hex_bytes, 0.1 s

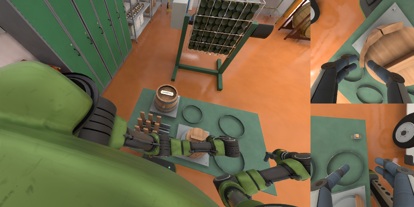R 692 740 -10, 11 94 -33, -26 -30 -92, 59, tips 0 -39 145, 12 37 146, -12 37 146. L 367 785 90, 14 97 -20, -42 24 87, 23, tips 0 20 145, 12 -19 146, -12 -20 147. Base. Camera 1004, 0 86 51, 100 0 0

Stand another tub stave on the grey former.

80080080080080080087880080080080080080080080080091E8A87A180B8208B5CFD800800800800800800800800800800800800
